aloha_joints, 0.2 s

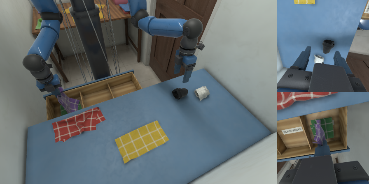R joints 20 -22 109 0 -88 -20, 285 -290 829, 0 0 -100, -1 -100 0, 3. L joints 15 12 98 4 -101 -109, 522 322 958, 16 -2 -99, -98 8 -16, 70. Torso joints 789. Base. Camera 865 -81 1444, -55 27 -79, 41 91 2
[0.267, 0.201, 1.717, 0.062, -1.764, -1.900, 0.74, 0.348, -0.377, 1.908, -0.001, -1.528, -0.342, 0.03, 0.789, 0.000, 0.000, 0.000]

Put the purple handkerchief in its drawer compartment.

[0.267, 0.201, 1.717, 0.062, -1.764, -1.900, 0.74, 0.389, -0.362, 1.869, -0.002, -1.504, -0.383, 0.00, 0.789, 0.000, 0.000, 0.000]
